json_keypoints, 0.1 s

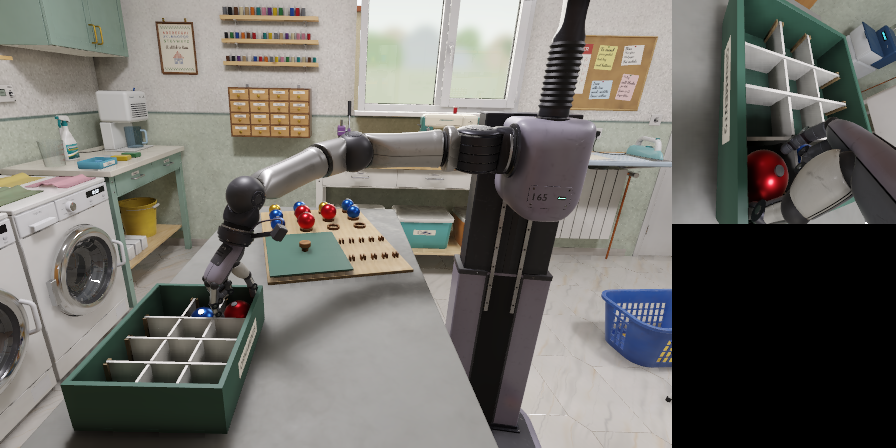R 410 -613 942, -20 20 -96, 76 -59 -28, 40, tips 12 3 104, 12 74 105, 5 37 58, -8 35 51. Base. Camera 969 -345 1315, -93 -14 -34, -16 99 2
{"arm": {"points": [433.9, -637.3, 1057.0, 387.7, -595.8, 950.1, 432.9, -631.1, 933.5], "thumb": [12.3, 3.2, 104.3], "index": [12.4, 74.2, 105.3], "middle": [5.3, 36.6, 57.8], "ring": [-8.3, 34.9, 51.4]}, "base": [0.0, 0.0, 0.000]}

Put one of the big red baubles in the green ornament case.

{"arm": {"points": [433.2, -637.2, 1077.0, 385.7, -594.7, 970.6, 433.3, -631.9, 953.0], "thumb": [10.8, 0.6, 103.8], "index": [12.2, 75.4, 105.1], "middle": [5.2, 36.7, 58.0], "ring": [-8.3, 34.9, 51.3]}}
